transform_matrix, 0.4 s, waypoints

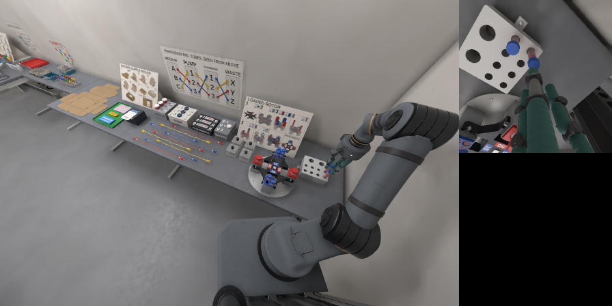R 407 -379 961, -1 2 -100, -59 -81 -1, 29. Base. Camera 14 165 1632, 61 -3 -79, -5 -100 0
matrix: 0.807 -0.591 -0.008 0.407 -0.591 -0.807 0.015 -0.379 -0.015 -0.008 -1.000 0.961; gripper: 0.029
base: 0.000 0.000 0.000

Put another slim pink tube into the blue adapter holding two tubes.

matrix: 0.805 -0.594 -0.002 0.412 -0.594 -0.805 0.006 -0.395 -0.005 -0.004 -1.000 0.957
